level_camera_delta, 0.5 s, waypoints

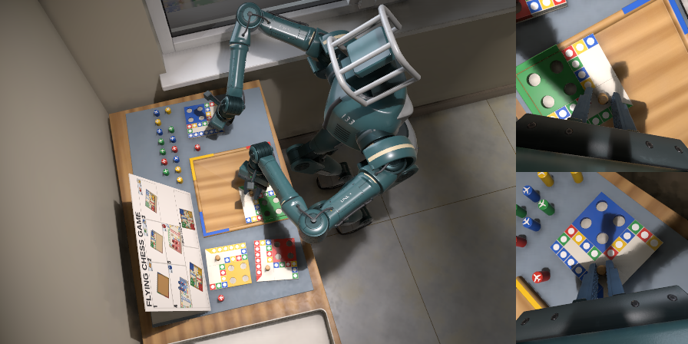R -205 1541 875, -44 88 19, 40 0 92, 15. L -55 1537 584, -17 93 -32, -87 1 49, 32. Base. Camera 1576, -2 92 40, 100 2 0

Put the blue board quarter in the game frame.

R514441434498455500485 L460464423498489502500 B500500500
